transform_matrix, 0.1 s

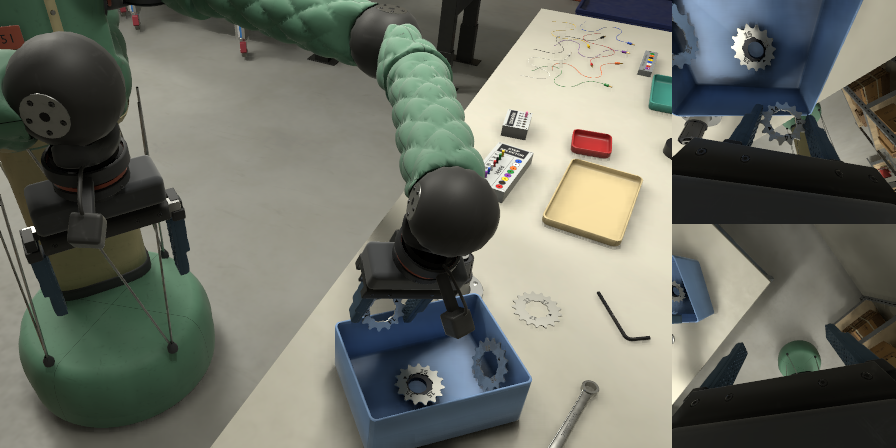R 887 -9 243, 0 0 -100, 0 -100 0, 110. L 945 268 111, -33 -12 -94, -28 -94 22, 58. Camera 1383 -38 690, -67 37 -64, 48 88 1
right matrix: 1.000 0.000 -0.002 0.887 0.000 -1.000 -0.002 -0.009 -0.002 0.002 -1.000 0.243; gripper: 0.110
left matrix: 0.903 -0.278 -0.329 0.945 -0.331 -0.936 -0.119 0.268 -0.275 0.216 -0.937 0.111; gripper: 0.058

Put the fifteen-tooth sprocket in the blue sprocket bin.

right matrix: 1.000 0.000 -0.001 0.886 0.000 -1.000 -0.001 -0.008 -0.001 0.001 -1.000 0.244
left matrix: 0.903 -0.277 -0.328 0.943 -0.331 -0.936 -0.119 0.267 -0.274 0.216 -0.937 0.088; gripper: 0.050
